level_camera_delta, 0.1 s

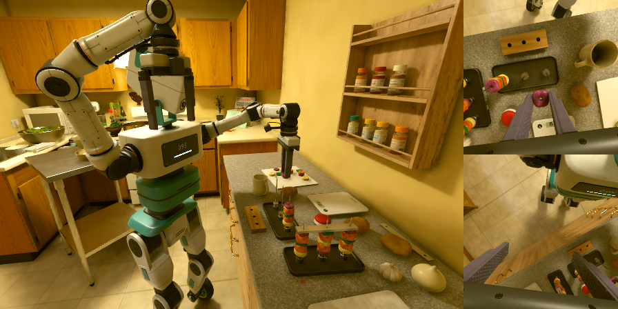R -165 103 587, 0 100 0, 54 0 84, 128. L 221 375 812, 0 100 0, -10 0 100, 32. Base. Camera 1487, -1 33 94, 100 2 0

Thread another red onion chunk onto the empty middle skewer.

R500500500500500500500 L483502460500498500498 B500500500
